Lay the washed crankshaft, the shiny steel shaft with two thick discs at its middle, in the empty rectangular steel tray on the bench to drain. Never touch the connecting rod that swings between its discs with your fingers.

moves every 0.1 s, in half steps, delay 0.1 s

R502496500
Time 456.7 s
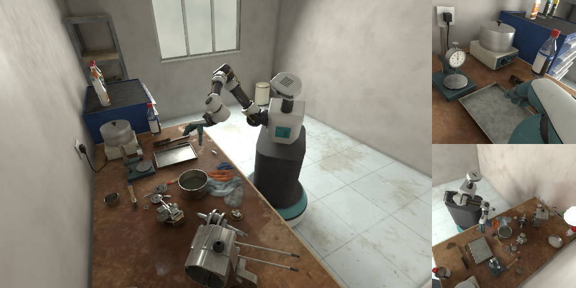C535 R463649482461589475423484561096t515488623i521606624m504606625r487607622l472604602e510584553

Rt507504501i500503499m500501500
Rt537527501i501509496m500509499r500504499
R504496503t558557487i503525486m500522495r499513495l497504497
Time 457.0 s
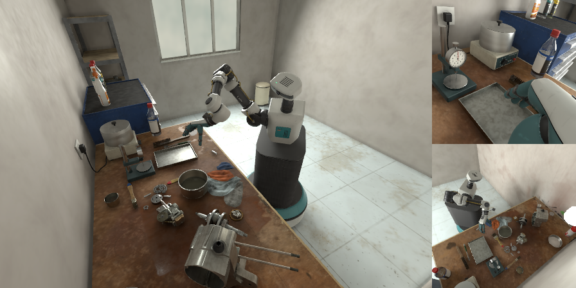C535 R463649482461589475423484561096t517489623i521606624m504606625r487607622l472604602e510584553

Rt550581467i505530479m500538483r497528485l494509493
Rt509587453i504527478m500535479r496531480l490516486
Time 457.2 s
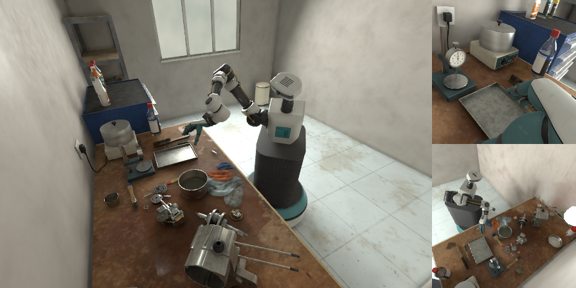C535 R463649482461589475422484561088t553513623i522615620m504617624r487612620l471605602e510584553

Rt485560464i503516485r496521484l491516485
Rt480530482i501505495l494508492
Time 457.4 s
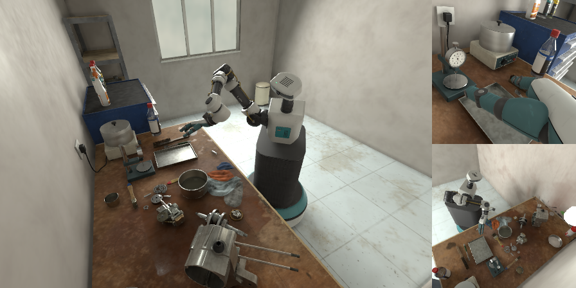C535 R463649482461589475422484561053t580571594i525635607m504644611r485634608l467611597e510584553

Rt490509496i500499500m501501499l498503497
Ri499480512m501489509r500496504l499500499
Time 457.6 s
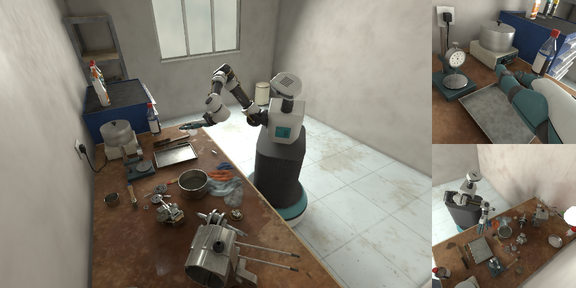C535 R463649482461589475422484561032t563599577i526641600m504651604r483642601l462619590e510584553

Rt501498501i498458511m501464516r502477513l501491505
Rt505495503i497450501m500447509r503454513l504471510
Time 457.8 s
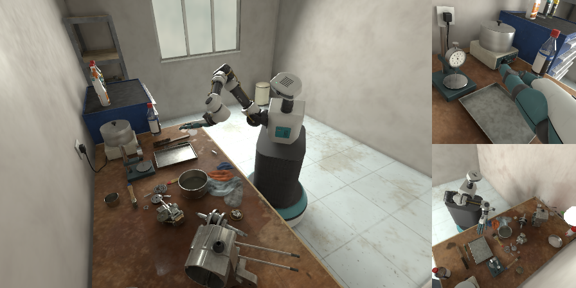C535 R463649482461589475422484561026t560601577i526634606m504649606r482642601l461619590e510584553

Rt504496502i498463493m500449497r503451503l506458503
Rt503498501m500470493r502463494l505465496
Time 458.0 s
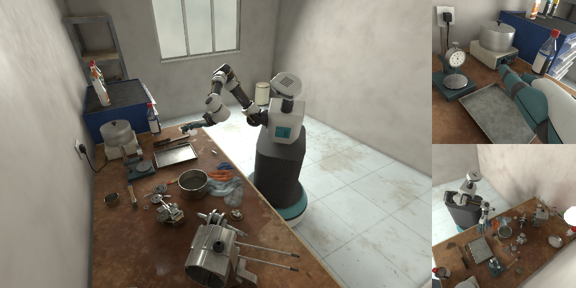C535 R463649482461589475422484561000t562599578i524598613m505615619r484617614l463607597e510584553

Rt501499500i500494497l503481494
Rt500499501m500496498r501493497
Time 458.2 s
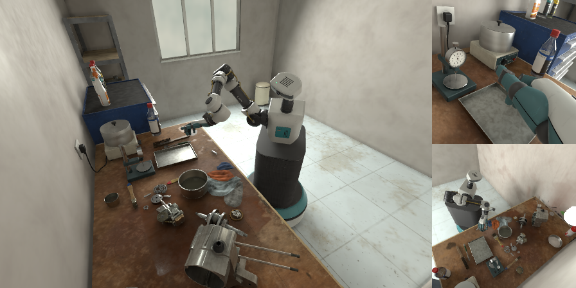C535 R463649482461589475422484561000t564597579i523582606m505588613r486587610l467577596e510584553

Rt500499501r500497497l501496498
R502488502r500498498
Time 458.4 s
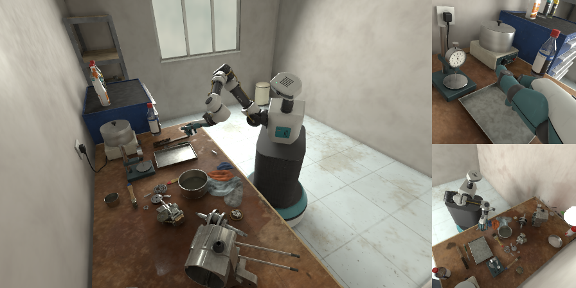C535 R463649482461589475422484561000t564596579i523580605m505585612r487580608l468571593e510584553

R503472504498500502500e500478502
R503458504e502458500
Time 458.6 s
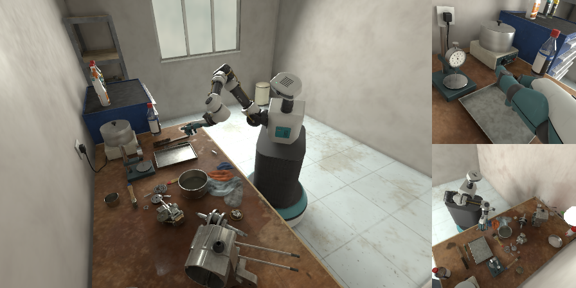C535 R463649482462589475422484561000t564596580i523580605m505584611r487579606l469569592e510584553

R504458503e503450492
R502482498502500498500e498470484
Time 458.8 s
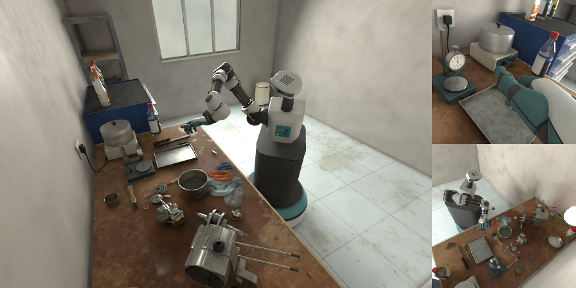C535 R463645482461588474423484561000t564596580i523580605m505584611r487578606l469569592e511581554

R501500496
hold
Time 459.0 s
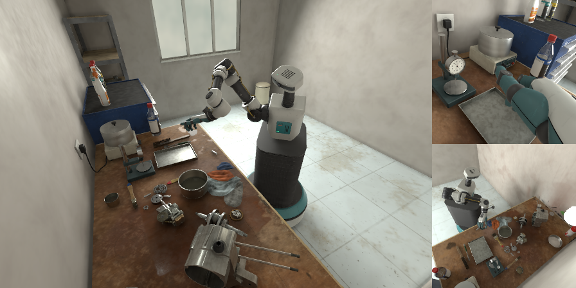C535 R463642483461588474423484561000t564596580i523580605m505584611r487578606l469569592e512577553

hold
hold
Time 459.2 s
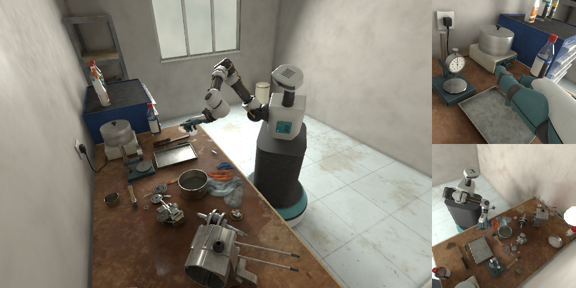C535 R463644482462589475422484561000t564596580i523580605m505584611r487578606l469569592e511577552

hold
hold
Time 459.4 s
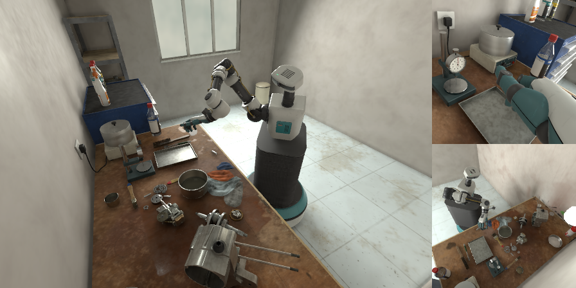C535 R463643482462589475422484561000t564596580i523580605m505584611r487578606l469569592e511577552

R504498501
R504500501498502500500
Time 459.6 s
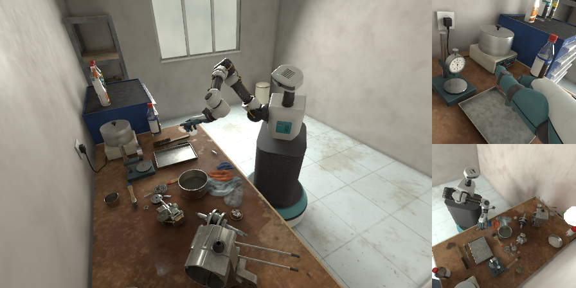C535 R463643482462589475422484561000t564596580i523580605m505584611r487578606l469569592e511577552

R508500501494506497500
R510502503493510493500
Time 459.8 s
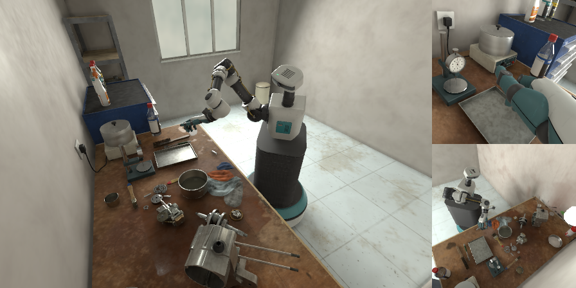C535 R463644482462589475423484561000t564596580i523580605m505584611r487578606l469569592e511577552

R514504504489514490500
R516506504489516488500
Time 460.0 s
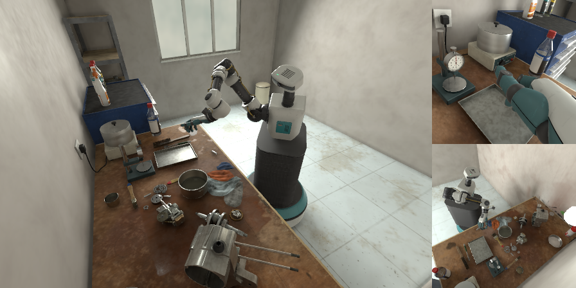C535 R464644482462589474424487564000t564596580i523580605m505584611r487578606l469569592e511577552

R518508504485520488500
R520508505484522486500
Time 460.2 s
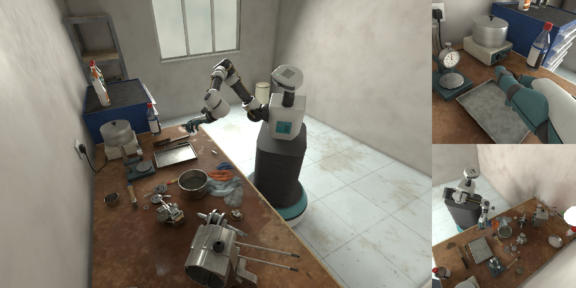C535 R465645482464589472427492568000t564596580i523580605m505584611r487578606l469569592e511577552

R524510503482526483500
R528510504482530481500
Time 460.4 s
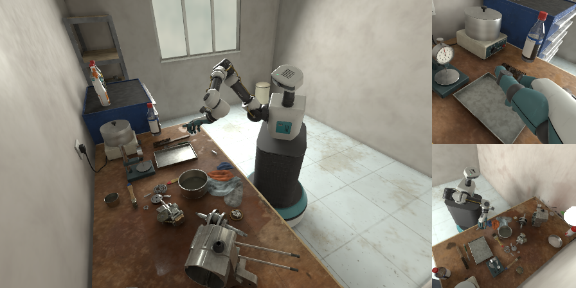C535 R467646483466589471432498573000t564596580i523580605m505584611r487578606l469569592e510577552

R532510504481534479500
R534510503481538477500
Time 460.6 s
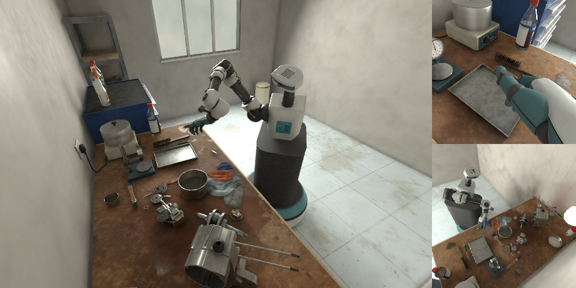C535 R469647483468589468439507579000t564596580i523580605m505584611r487578606l469569592e510578551

R538510503479542475500
R540508501479546473500
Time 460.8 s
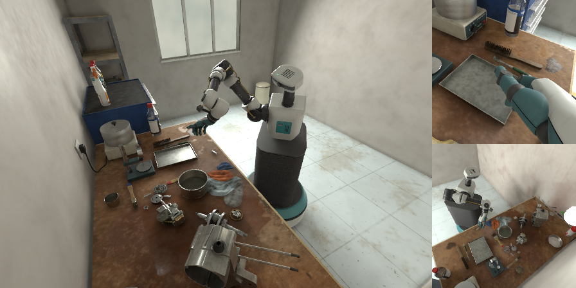C535 R472649483471589466450516585000t564596580i523580605m505584611r487578606l469569592e509578551

R544506502480548471500
R548504500482552469500
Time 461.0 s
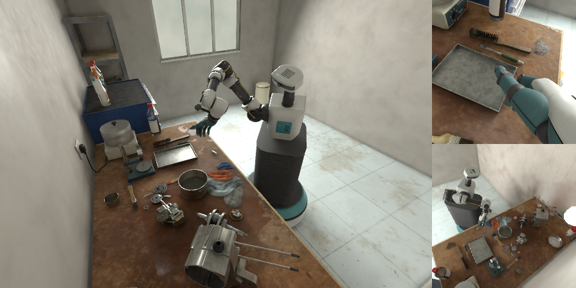C535 R476650483473589464465525590000t564596580i523580605m505584611r487578606l469569592e508579551

R551502499486558468500
R552502501490562468500
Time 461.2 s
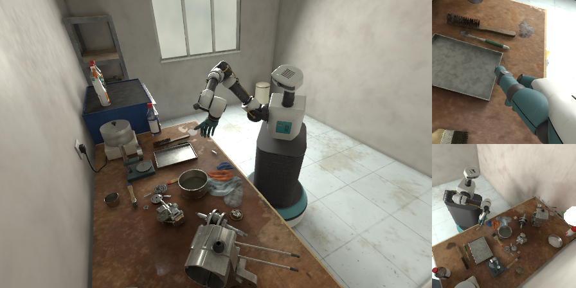C535 R480651483476590463483534593000t564596580i523580605m505584611r487578606l469569592e507580551

R552502501494566467500
R552504503500568468500
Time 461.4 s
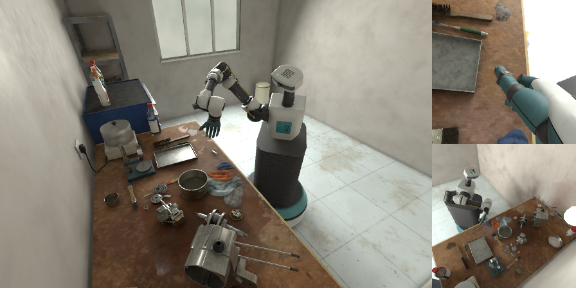C535 R485651483478591464505538592000t564596580i523580605m505584611r487578606l469569592e506581550

R550502503507572467500
R550498503512572467500
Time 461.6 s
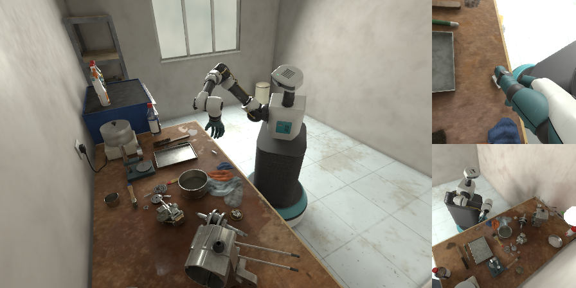C535 R490652483480593468529537588000t564596580i523580605m505584611r487578606l469569592e504582549

R550492503517572466500
R550484501521572464500
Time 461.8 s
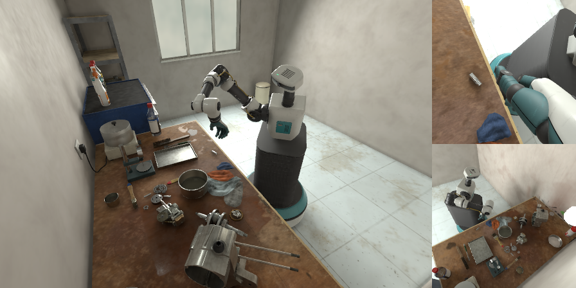C535 R494652483483596476553529580000t564596580i523580605m505584611r487578606l469569592e502584547

R548478500527572463500
R545470496531570462500
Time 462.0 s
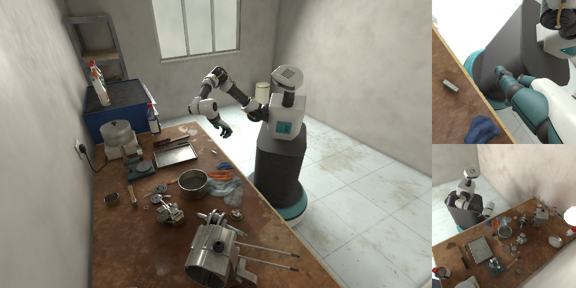C535 R499651484490598486573517566000t564596580i523580605m505584611r487578606l469569592e500586546

R541464495538568461500
R535456493542566459500
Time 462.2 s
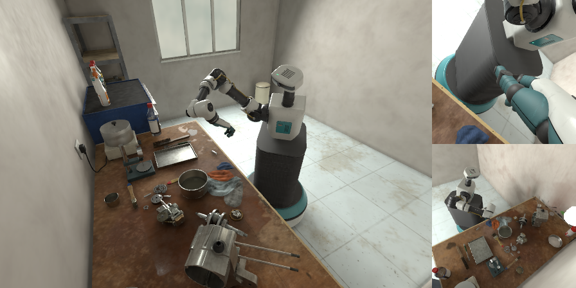C535 R504649484500600497587502549000t564596580i523580605m505584611r487578606l469569592e498589545

R530450490548562458500
R522444489550558456500
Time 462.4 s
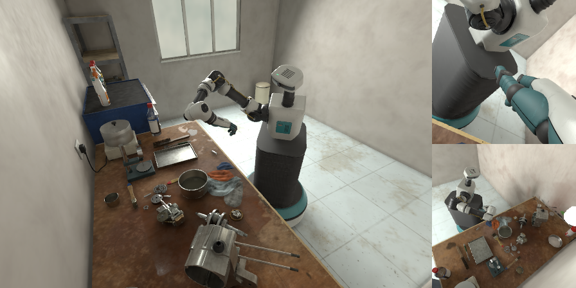C535 R507645483514599508595484528000t564596580i523580605m505584611r487578606l469569592e496591543

R512436485555554455500
R502432486557550453500
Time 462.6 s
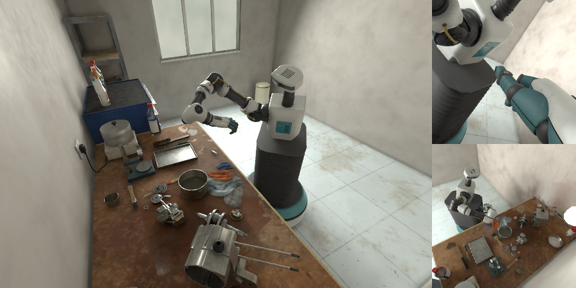C535 R510640482530593520595468506000t564596580i523580605m505584611r487578606l469569592e494593542

R490430487559544451500
R480428487557538449500
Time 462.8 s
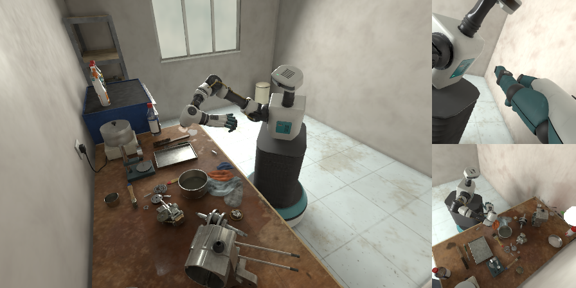C535 R511634481548583529588455484000t564596580i523580605m505584611r487578606l469569592e492596541

R468426486558532445500
R460424483552526442500
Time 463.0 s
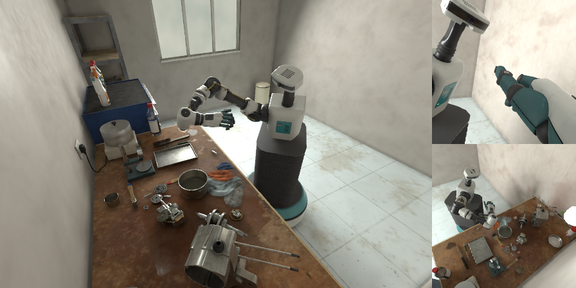C535 R510627480565567536576446464000t564596580i523580605m505584611r487578606l469569592e491599540

R457424476542522441500
R460418470524524445500
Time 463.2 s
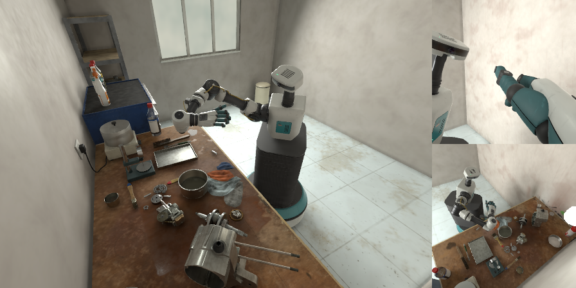C535 R506619479579547539561441447000t564596580i523580605m505584611r487578606l469569592e489602540

R466410465507526450500
R469400463496530455500
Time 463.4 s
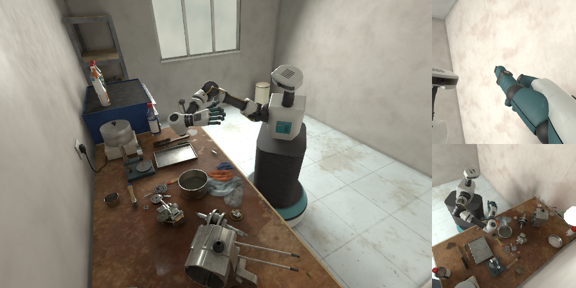C535 R502611476589528537546437437000t564596580i523580605m505584611r487578606l469569592e488603539

R469396463490530456500
R462396469490530456500
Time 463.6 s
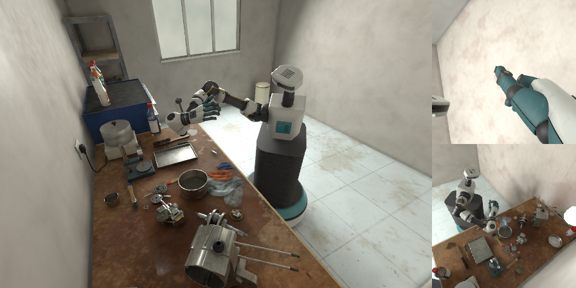C535 R499602472595514528530431434000t564596580i523580605m505584611r487578606l469569592e489603539

R457400474490530454500
R450404481490528452500
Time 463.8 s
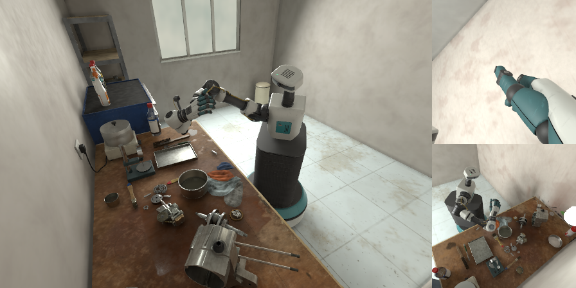C535 R495592468598502519514425435000t564596580i523580605m505584611r487578606l469569592e490601538

R447410487490526452500
R443414492490522452500
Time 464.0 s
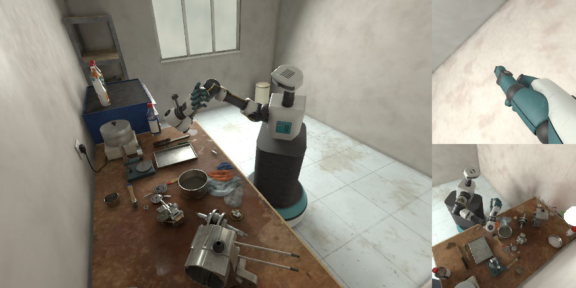C535 R490583466599487510496423437000t564596580i523580605m505584611r487578606l469569592e490599539

R440422496492520453500
R439428502492518453500
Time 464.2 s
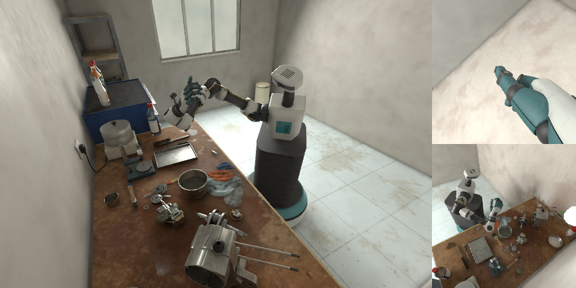C535 R484575464596472503480423440000t564596580i523580605m505584611r487578606l469569592e491598539

R437436506494516455500
R438444510494514455500
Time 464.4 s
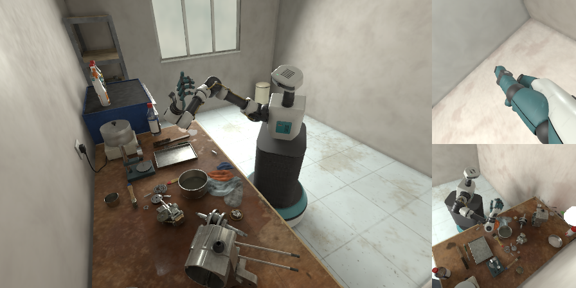C535 R477568464591458499465426443000t564596580i523580605m505584611r487578606l469569592e492597539

R438452512494512455500
R440458514492510455500
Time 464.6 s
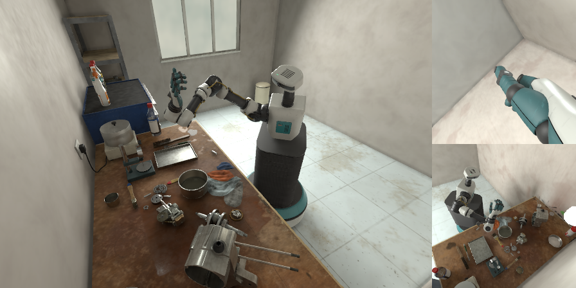C535 R471562465584445496452430447000t564596580i523580605m505584611r487578606l469569592e493595539

R439466516492508457500
R441472516491508458500
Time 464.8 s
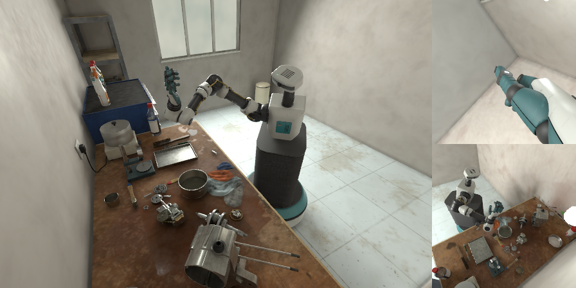C535 R464558466575434494440437450000t564596580i523580605m505584611r487578606l469569592e494594540

R445478519493506461500
R449482519493504463500
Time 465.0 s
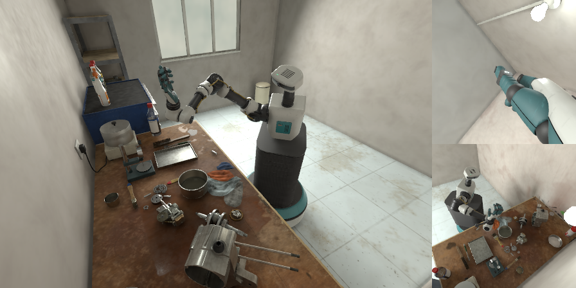C535 R458556467565424495431444453000t564596580i523580605m505584611r487578606l469569592e495593540

R453488520493504465500
R455492516492502467500
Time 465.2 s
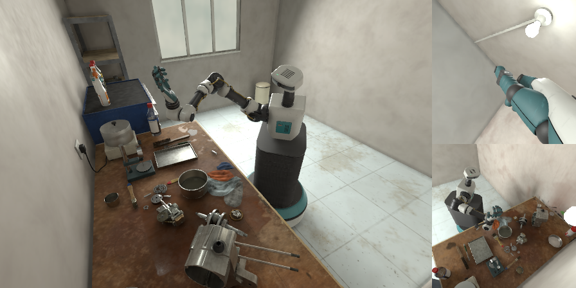C535 R452554469555417496424452456000t564596580i523580605m505584611r487578606l469569592e496592540

R459496517492502469500
R464498515494500469500
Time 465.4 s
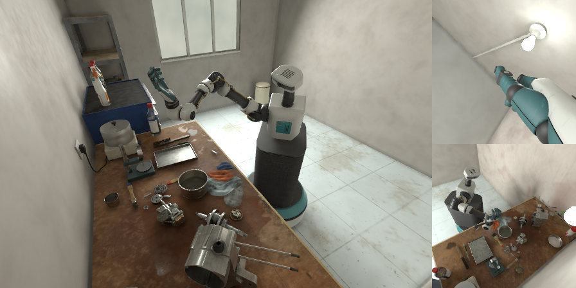C535 R447553471545411497419460458000t564596580i523580605m505584611r487578606l469569592e497591540

R468500516494500471500
R472502514493500475500
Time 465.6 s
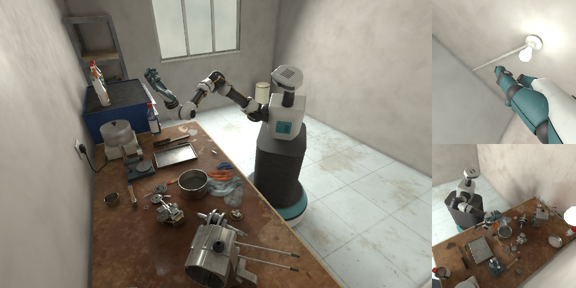C535 R442554472536407499415467459000t564596580i523580605m505584611r487578606l469569592e497590541

R474504513493500479500
R478504511494500481500
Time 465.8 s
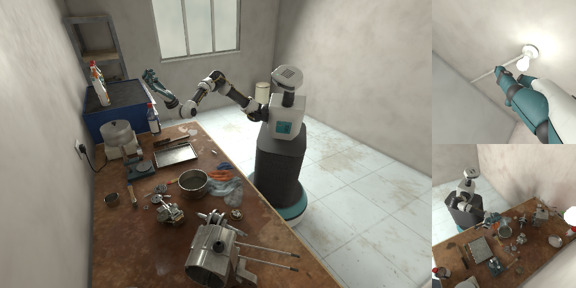C535 R439554473528404501412474459000t564596580i523580605m505584611r487578606l469569592e498589541

R482504512496500481500
R487504510496500485500
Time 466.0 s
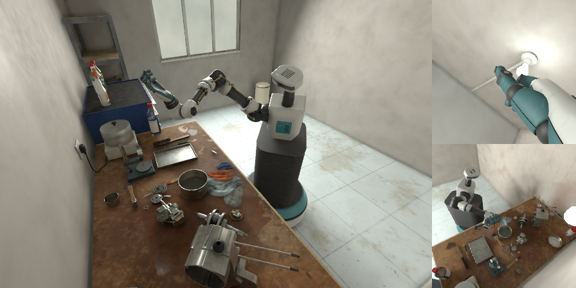C535 R436555474522402503411479460000t564596580i523580605m505584611r487578606l469569592e498589541

R489502509496500487500
R491502505497498492500
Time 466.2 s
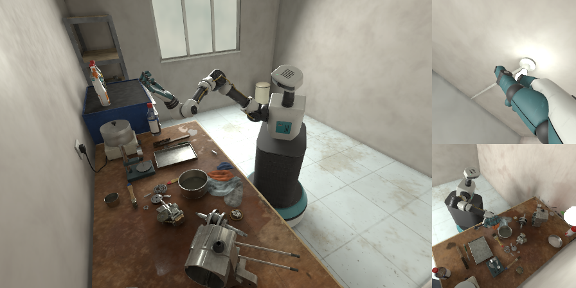C535 R434555475517401504410483460000t564596580i523580605m505584611r487578606l469569592e499588541

R495500505499498494500
R499498506499500496500
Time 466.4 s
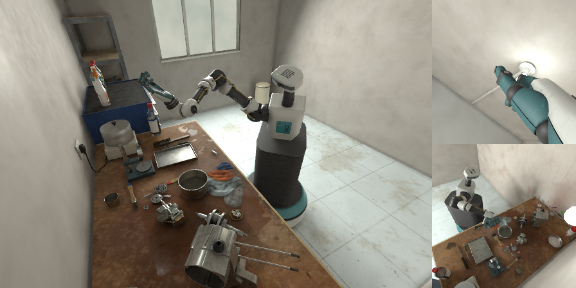C535 R433556476513401505409486460000t564596580i523580605m505584611r487578606l469569592e499588541

hold
hold
